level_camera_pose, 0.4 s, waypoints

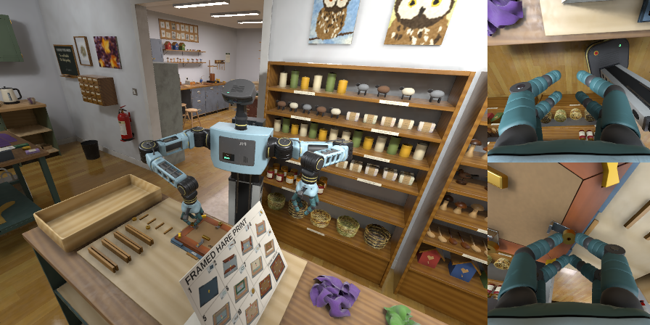R -214 723 876, 1 98 20, -100 0 8, 14, tips 19 -15 130, 19 15 130, -19 6 128, -19 -6 128. L 276 575 793, 0 100 0, -82 0 58, 21, tips 18 19 131, 19 -19 131, -19 -19 131, -19 19 131. Base. Camera 787, 2 42 91, 100 -4 0
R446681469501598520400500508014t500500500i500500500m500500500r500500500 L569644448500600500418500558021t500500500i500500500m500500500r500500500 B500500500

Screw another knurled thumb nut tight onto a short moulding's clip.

R450681466519598507464500593001t500507498i500489496m500497499r500503499
